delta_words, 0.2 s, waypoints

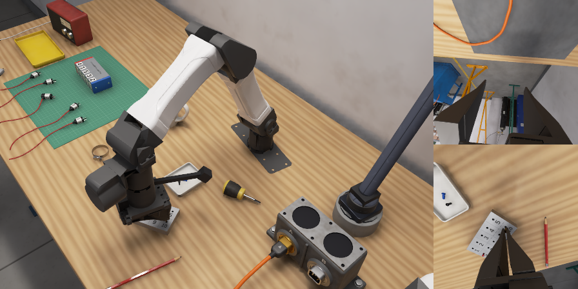R -108 775 546, -1 100 0, 42 1 -91, 5. L 105 643 113, -43 87 -24, 49 0 -87, 75. Camera 815, 0 71 70, 100 0 0

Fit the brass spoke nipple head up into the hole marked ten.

R right 0 cw 1 close 5
